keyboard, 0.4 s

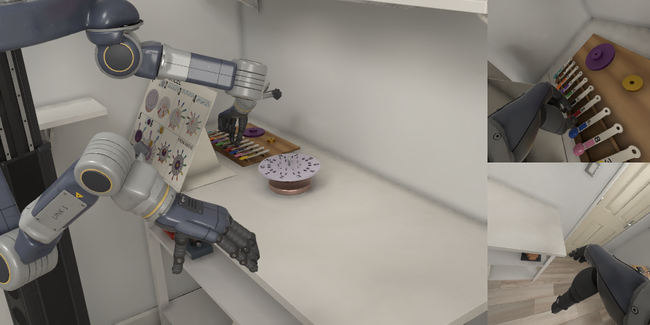R -81 487 725, 8 99 10, 100 -9 4, 96, tips 15 -12 123, 21 106 124, 4 106 125, -13 107 122, -28 104 102. L -74 653 1647, -15 98 -9, 52 0 -86, 6, tips 15 -32 124, 15 -62 125, 6 -44 74, -10 -40 66, -21 -39 60. Base. Camera 1496, -3 41 91, 100 7 0

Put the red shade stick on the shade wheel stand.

L> a1 f5
